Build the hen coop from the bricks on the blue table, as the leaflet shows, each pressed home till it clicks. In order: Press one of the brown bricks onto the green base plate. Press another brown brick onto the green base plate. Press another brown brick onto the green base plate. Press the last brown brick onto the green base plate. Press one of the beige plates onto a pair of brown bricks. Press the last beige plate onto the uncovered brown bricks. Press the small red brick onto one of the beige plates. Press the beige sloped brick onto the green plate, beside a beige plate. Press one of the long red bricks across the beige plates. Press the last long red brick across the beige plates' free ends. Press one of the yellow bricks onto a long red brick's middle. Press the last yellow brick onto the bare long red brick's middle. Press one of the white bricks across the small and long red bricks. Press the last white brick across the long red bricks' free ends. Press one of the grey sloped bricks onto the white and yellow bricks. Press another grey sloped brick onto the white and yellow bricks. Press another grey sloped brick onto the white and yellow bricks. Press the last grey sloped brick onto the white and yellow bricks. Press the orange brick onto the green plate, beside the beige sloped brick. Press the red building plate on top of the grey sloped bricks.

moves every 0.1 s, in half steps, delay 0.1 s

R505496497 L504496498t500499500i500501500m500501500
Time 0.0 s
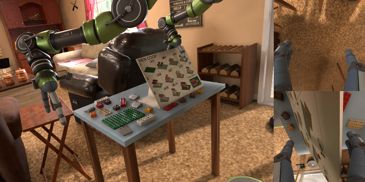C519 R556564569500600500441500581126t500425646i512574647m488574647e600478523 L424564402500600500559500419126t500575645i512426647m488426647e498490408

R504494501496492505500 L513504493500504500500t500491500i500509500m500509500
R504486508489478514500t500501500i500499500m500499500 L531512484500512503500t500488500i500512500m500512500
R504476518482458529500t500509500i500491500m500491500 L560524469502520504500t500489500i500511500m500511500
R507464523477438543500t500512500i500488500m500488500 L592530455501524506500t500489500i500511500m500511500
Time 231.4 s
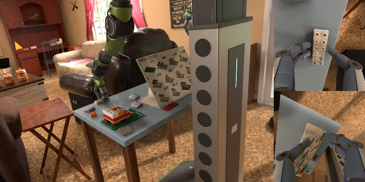C519 R590529590500600500594500466042t500470645i512530646m488529647e586509509 L430608546500600500433500574043t500530645i512471647m488471647e482501476

Lt500496500i500505500m500505500
Lt500488500i500512500m500512500
Lt500488500i500512500m500513500
Lt500497499i500503499m500503499
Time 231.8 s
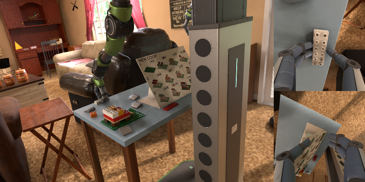C519 R590529590500600500594500466042t500470645i512530646m488529647e586509509 L430608546500600500433500574028t500523646i512478647m488478647e482501476

Lt500488495i500510496m500510496
Lt500475488i500519492m500519492
Lt500469484i500525490m500525490
Lm500525490
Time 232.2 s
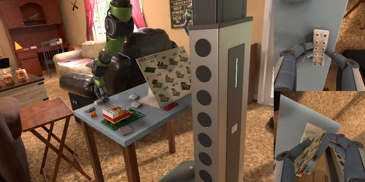C519 R590529590500600500594500466042t500470645i512530646m488529647e586509509 L430608546500600500433500574025t500521644i512479646m488479646e482501476

Li500526490m500526489
Lt500471486i500526489
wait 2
L501488499
L501476499
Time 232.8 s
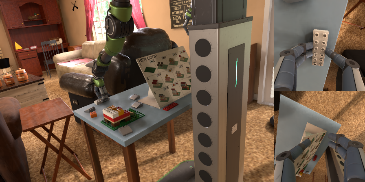C519 R590529590500600500594500466042t500470645i512530646m488529647e586509509 L430608546500600500433500574025t500521644i512479646m488479646e482501475

L501458499499498501500
L503446494500494500500
L512438481500482500500
L519434464500470500500
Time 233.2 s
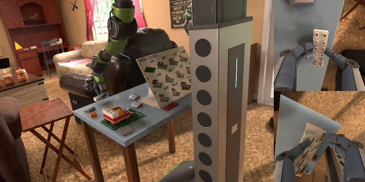C519 R590529590500600500594500466042t500470645i512530646m488529647e586509509 L431600545500600500430500572025t500521644i512479646m488479646e487504469

L529440448500460500500
L537448436499456499500
L540460429499454499500
L543466426499454499500
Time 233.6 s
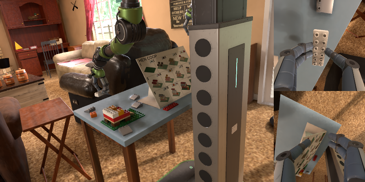C519 R590529590500600500594500466042t500470645i512530646m488529647e586509509 L436590535501600500415501553025t500521644i512479646m488479646e496508457

L543472423499454499500
L544476421499454499500
L544480421499454499500
L546484420499454499500
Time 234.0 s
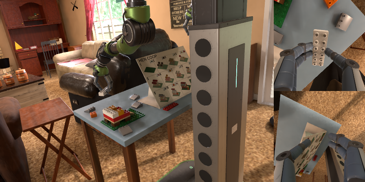C519 R590529590500600500594500466042t500470645i512530646m488529647e586509509 L444586522501600500404501527025t500521644i512479646m488479646e503509445

L546486420500456497500
L546488420500456497500
L546490420500456497500
L546492420499454499500
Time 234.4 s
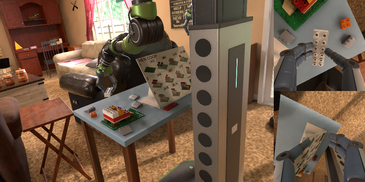C519 R590529590500600500594500466042t500470645i512530646m488529647e586509509 L452584508502600501400502501025t500521644i512479646m488479646e510508434

L546494420499454499500
L546498420500454497500t500472487m500527489
L546500420500454497500
L546504423500454497500
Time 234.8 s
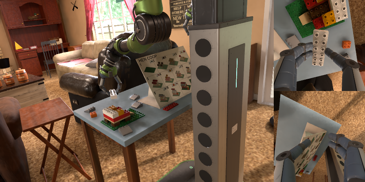C519 R590529590500600500594500466042t500470645i512530646m488529647e586509509 L460583495503600502404504473025t500521644i512479646m488479646e515506424

L543508426500454497500
L539514430500456497500
L534522439500456497500
L527530452500460500500
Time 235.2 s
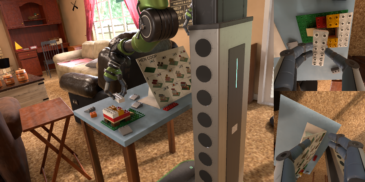C519 R590529590500600500594500466042t500470645i512530646m488529647e586509509 L467585483504600504415505448025t500521644i512479646m488479646e518503417

L517540469500472500500
L509546484
L503534497
L501518499499500499500
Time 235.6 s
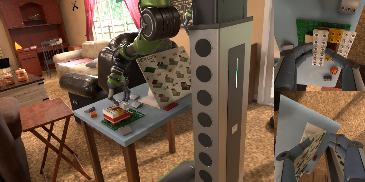C519 R590529590500600500594500466042t500470645i512530646m488529647e586509509 L469592479503600504422505438025t500521644i512479646m488479646e518503417

L500504500
hold
hold
L498502493
L495504490501500501500
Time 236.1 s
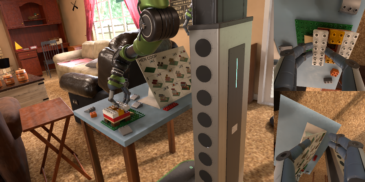C519 R590529590500600500594500466042t500470645i512530646m488529647e586509509 L469593479504600503422505438025t500521644i512479646m488479646e518504418

L495506490
L497508494
L500508497
L500508500
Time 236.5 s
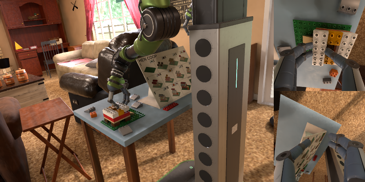C519 R590529590500600500594500466042t500470645i512530646m488529647e586509509 L468594478503600504422505438025t500521644i512479646m488479646e519503418

hold
L499502501
L497500500
L497500497
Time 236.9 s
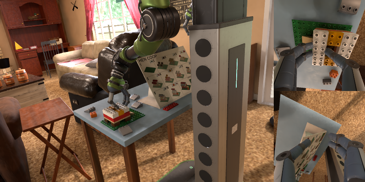C519 R590529590500600500594500466042t500470645i512530646m488529647e586509509 L468595478503600504422505438025t500521644i512479646m488479646e519504418

L498500496
L503502494t500473488i500527488m500527488
L504502496
L506502497
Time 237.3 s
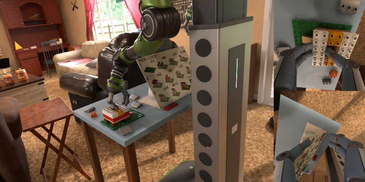C519 R590529590500600500594500466042t500470645i512530646m488529647e586509509 L468595478503600504422505438025t500521644i512479646m488479646e519503418

L506502500
L503502503
L501504501
L500506500
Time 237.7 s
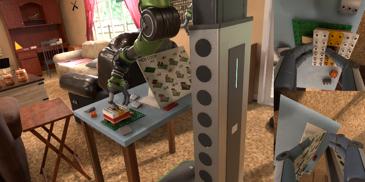C519 R590529590500600500594500466042t500470645i512530646m488529647e586509509 L468595478503600504422505438025t500521644i512479646m488479646e519504418

L500512497
L501518496
L501522496
L503526494t500470485i500525490m500525490
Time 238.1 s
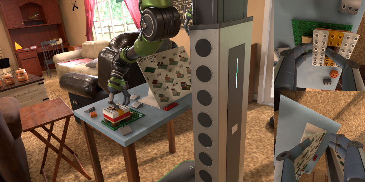C519 R591529590500600500594500466042t500470645i512530646m488529647e586508509 L469596478503600504422505438025t500521644i512479646m488479646e519503418

L503526494
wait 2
L504520496
hold
Lt500473488i500524491m500524491
L503510497500500500500t500477491i500520493m500520493
L501502499t500484495i500514496m500515496
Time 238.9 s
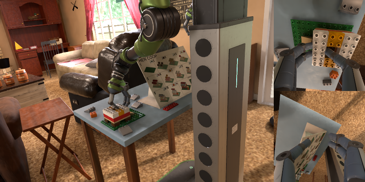C519 R591529590500600500594500466042t500470645i512530646m488529647e586509509 L468596478503600505422505438025t500520643i512479646m488479646e519504418

L501502499t500494498i500505499m500505499
Lt500500499i500499500m500499500
Lt500501500i500498500m500498500
Lt500501500
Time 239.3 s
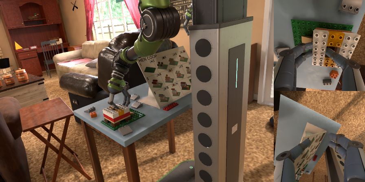C519 R590529590500600500594500466042t500470645i512530646m488529647e586509509 L468596478503600505422505438029t500523643i512477646m488477646e519504417

hold
L500496500
L500480500
L500460500501502501500
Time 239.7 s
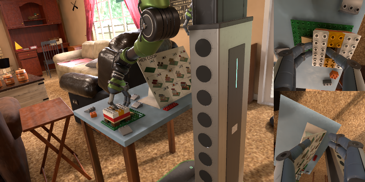C519 R590529590500600500594500466042t500470645i512530646m488529647e586509509 L469596478503600504422505438031t500524644i512476646m488476646e519503417

L505446507501516501500
L511442521500536503500t500504500i500496500m500495500
L525454544500564506500t500514501i500487500m500487500
L537468569499586507500
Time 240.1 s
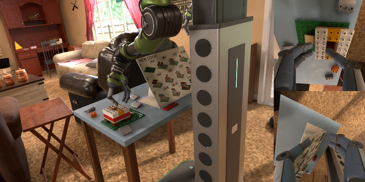C519 R590529590500600500594500466042t500470645i512530646m488529647e586509509 L470587480502600504414504448035t500526644i512474646m488474646e518502413

L547486586502600507500t500510501m500491500
L550502594503606508500t500504501
L551518595506606508500t500502501
L551530595507606507500
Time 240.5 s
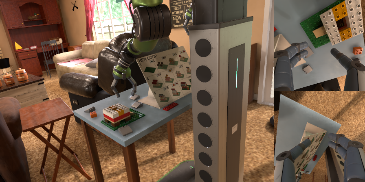C519 R590529590500600500594500466042t500470645i512530646m488529647e586509509 L477585494499600504400499505057t500538645i512464646m488463646e509502411

L550548588509604505500
L544562580507598504500i500499501
L531568558509578502500
L519562536507554501500
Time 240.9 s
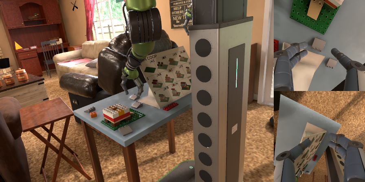C519 R590529590500600500594500466042t500470645i512530646m488529647e586509509 L485594510499600507421495561059t500539646i512463646m488463646e506505417

L509542514506528500500
hold
hold
hold
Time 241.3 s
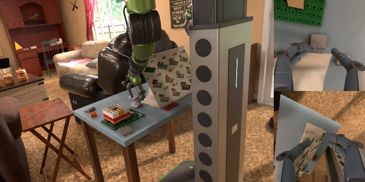C519 R590529590500600500594500466042t500470645i512530646m488529647e586509509 L487600513501600510433493574059t500538646i512462647m488463646e506505419

L499502499500500500500
L500500500
L500500500
L501502499
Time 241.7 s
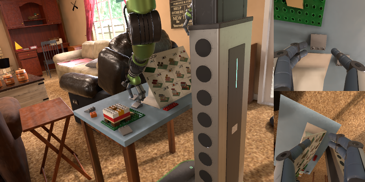C519 R590529590500600500594500466042t500470645i512530646m488529647e586509509 L487600513501599510433493574059t500538646i512462647m488463646e506505419

L501514499
L500528500500502500500
L500538500
L499540499
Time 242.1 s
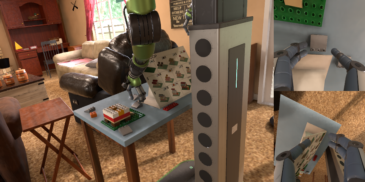C519 R590529590500600500594500466042t500470645i512530646m488529647e586509509 L487604513501600510434493575059t500538646i512462647m488463646e506506421

L501532499
L501522499
L501512499
hold
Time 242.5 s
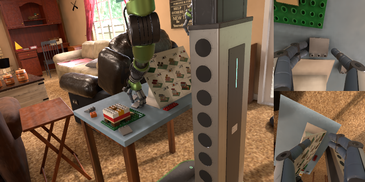C519 R590529590500600500594500466042t500470645i512530646m488529647e586509509 L487609513501600510434493575059t500538646i512462647m488463646e506506423

hold
Lt500496500i500504500m500504500
Lt500488500i500512500m500512500
Lt500488500m500512500
Lt500493500i500508500m500507500
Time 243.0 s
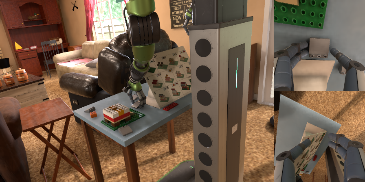C519 R590529590500600500594500466042t500470645i512530646m488529647e586509509 L487609513501600510434493575046t500532646i512468647m488469647e506506423

Lt500491497i500506498m500506498
Lt500478492i500516495m500516495
Lt500467485i500525491m500525491
Li500526491m500526491
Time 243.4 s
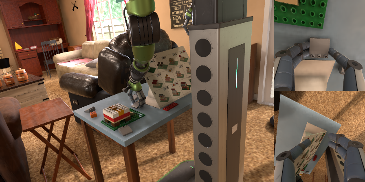C519 R590529590500600500594500466042t500470645i512530646m488529647e586509509 L487609513501600510434493575042t500529645i512470647m488470646e506506423

Lt500468487i500528491m500529491
Lt500469487
Lm500529490
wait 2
L500482497
L500466497
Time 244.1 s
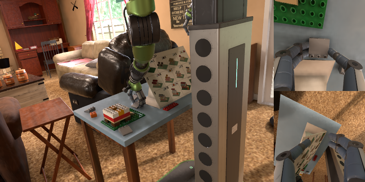C519 R590529590500600500594500466042t500470645i512530646m488529647e586509509 L487609513501600510434493575041t500528644i512469647m488470646e506506423

L500454497501498501500
L498454496504494504500
L498460493509486505500
L495466487510474507500
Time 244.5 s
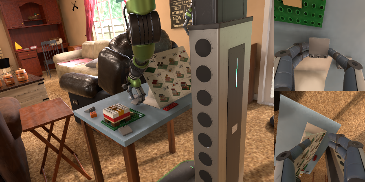C519 R590529590500600500594500466042t500470645i512530646m488529647e586509509 L487602513499599511432491573041t500528644i512469647m488470646e506505418

L492470485513464506500
L489474482512458505500
L489478482510456504500
L489482482509454502500
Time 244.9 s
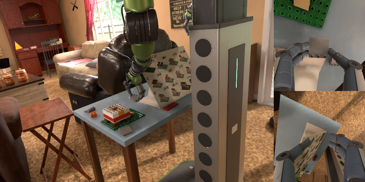C519 R590529590500600500594500466042t500470645i512530646m488529647e586509509 L485597510493598517419484557041t500528644i512469647m488470646e503504414

L489484482508454500500
L488486481508454500500
L488488481508454500500
L488488481508454500500
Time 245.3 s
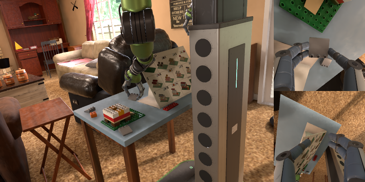C519 R590529590500600500594500466042t500470645i512530646m488529647e586509509 L483594507488597520407482531041t500528644i512469647m488470646e501504414

L489488482507454498500
L489490482507454498500
L489490482508454497500t500470488i500529490
L488492481508454497500
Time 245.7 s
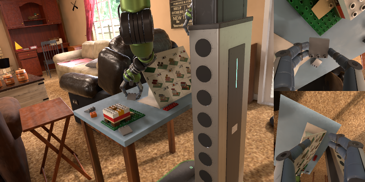C519 R590529590500600500594500466042t500470645i512530646m488529647e586509509 L481592504483596521402482504041t500528644i512469647m488470646e501504415

L489492482508454497500
L489492482508454497500
L488492484508456497500
L489492482508454497500
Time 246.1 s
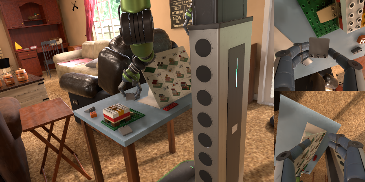C519 R590529590500600500594500466042t500470645i512530646m488529647e586509509 L479591501480596521404485476041t500528644i512469647m488470646e501504416

L489492482508454494500
L489494482508454494500
L488494484510456495500
L489494482510456495500
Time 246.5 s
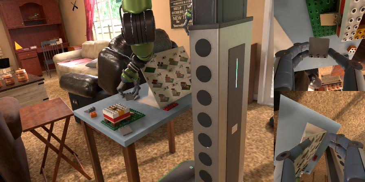C519 R590529590500600500594500466042t500470645i512530646m488529647e586509509 L477590498477595520414490450041t500528644i512469647m488470646e503505417

L489494482510454495500
L488496481508454494500
L486496482508454494500
L488496484510456495500
